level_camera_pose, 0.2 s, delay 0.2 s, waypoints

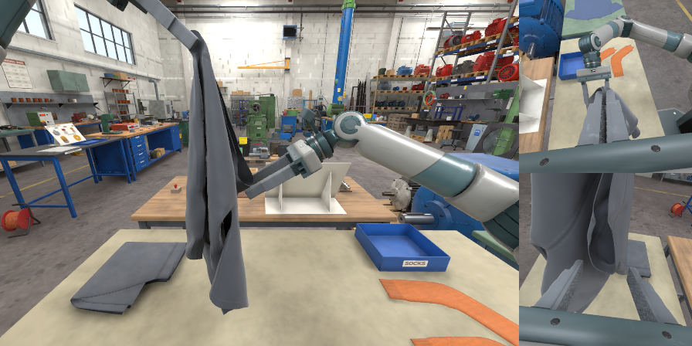R -18 197 469, -85 53 0, 0 0 100, 71. L -123 -103 423, 74 67 0, -1 0 -100, 4. Base. Head 0 19. Camera 607, 0 33 94, 100 0 0
R495549367415553500500500600071 L469474356574567500499500400004 B500500500 E500500

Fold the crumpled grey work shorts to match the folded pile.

R492552367415553500500500600071 L469474356575566500500500400007 E500503
